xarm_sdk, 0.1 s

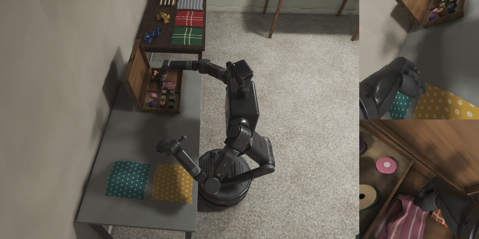R 589 -491 835, -20 2 -98, 98 -6 -20, 0, tips 16 38 125, 17 51 126, 6 45 63, -11 43 56, -22 42 51. L 459 235 953, 0 0 -100, -71 71 0, 23, tips 15 -20 124, 15 -73 125, 6 -44 74, -9 -40 66, -21 -39 60. Base. Camera 286 1060 2336, 6 -62 -78, -100 -7 -2
right.set_servo_cartesian([588.9, -490.9, 834.8, -168.6, -0.3, 86.4])
right.set_gripper_position(0)
right.move_thumb(15.7, 37.8, 125.0)
right.move_index(16.6, 51.0, 125.5)
right.move_middle(6.2, 44.9, 62.8)
right.move_ring(-10.5, 43.4, 55.7)
right.move_little(-21.9, 41.6, 50.9)
left.set_servo_cartesian([459.4, 235.5, 953.3, 179.9, 0.0, -134.8])
left.set_gripper_position(203)
left.move_thumb(14.9, -20.4, 124.4)
left.move_index(15.1, -72.8, 125.3)
left.move_middle(5.8, -43.8, 74.0)
left.move_ring(-9.5, -39.9, 66.3)
left.move_little(-21.3, -39.3, 59.7)
base.move(0.0, 0.0, 0.0)

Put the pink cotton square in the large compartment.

right.set_servo_cartesian([604.4, -490.9, 833.2, -170.6, 0.0, 86.4])
right.move_thumb(18.3, 68.2, 111.1)
right.move_index(22.3, 21.1, 109.9)
right.move_middle(6.2, 44.6, 62.9)
right.move_ring(-10.3, 43.1, 55.5)
right.move_little(-21.5, 41.5, 51.2)
left.set_servo_cartesian([459.6, 235.6, 953.1, 179.9, 0.0, -134.8])
left.move_thumb(15.0, -20.3, 124.4)
left.move_index(15.5, -72.8, 125.2)
left.move_middle(5.7, -43.8, 74.0)
left.move_ring(-9.5, -40.0, 66.0)
left.move_little(-21.1, -39.3, 59.8)
base.move(0.0, -0.1, 0.0)
